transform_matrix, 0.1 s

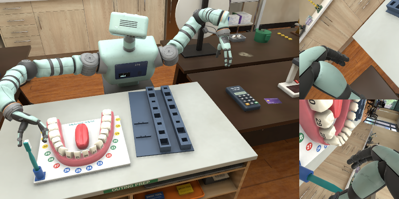R 679 -453 140, 83 0 -56, 0 100 0, 67, tips 13 0 105, 18 79 106, 4 79 106. L 417 413 222, 0 0 -100, -100 0 0, 81, tips 13 10 103, 18 -89 104, 3 -90 105. Base. Camera 1342 -210 733, -79 21 -58, 26 97 0
right matrix: -0.561 -0.004 0.828 0.679 -0.005 1.000 0.002 -0.453 -0.828 -0.003 -0.561 0.140; gripper: 0.067; thumb: 0.013 0.000 0.105; index: 0.018 0.079 0.106; middle: 0.004 0.079 0.106
left matrix: 0.001 -1.000 -0.005 0.417 -1.000 -0.001 0.000 0.413 0.000 0.005 -1.000 0.222; gripper: 0.081; thumb: 0.013 0.010 0.103; index: 0.018 -0.089 0.104; middle: 0.003 -0.090 0.105
base: 0.000 0.000 0.000

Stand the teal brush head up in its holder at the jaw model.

right matrix: -0.563 -0.008 0.826 0.659 -0.005 1.000 0.006 -0.453 -0.826 0.000 -0.563 0.172; gripper: 0.070; thumb: 0.013 -0.002 0.105; index: 0.018 0.081 0.106; middle: 0.004 0.081 0.106
left matrix: 0.001 -1.000 -0.005 0.417 -1.000 -0.001 -0.001 0.413 0.001 0.005 -1.000 0.221
